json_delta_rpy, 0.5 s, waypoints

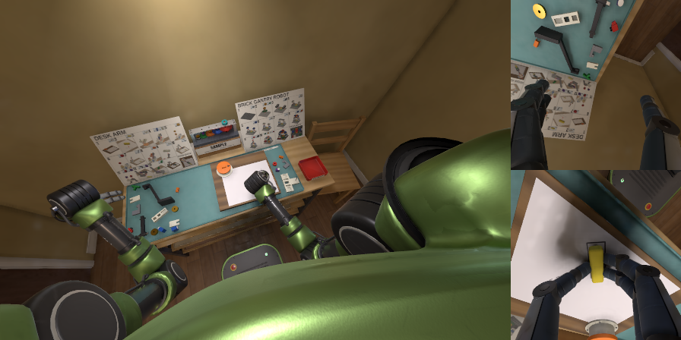R 443 -159 44, 9 8 -99, -64 77 0, 14, tips 0 -14 144, 12 17 146, -12 16 146. L 482 468 266, 43 12 -89, -25 97 1, 126, tips 0 75 145, 12 -74 147, -12 -74 147. Base. Camera 95 -21 891, 47 -17 -87, -33 -94 0

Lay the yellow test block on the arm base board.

{"right": {"position": {"x": 0.9, "y": 0.4, "z": -0.5}, "grip": 0.17, "thumb": {"thumb_x": 0.0, "thumb_y": -4.5, "thumb_z": -0.4}, "index": {"index_x": 0.0, "index_y": 5.1, "index_z": -0.4}, "middle": {"middle_x": 0.0, "middle_y": 4.4, "middle_z": -0.2}}, "left": {"position": {"x": 0.2, "y": 0.0, "z": -0.2}}}
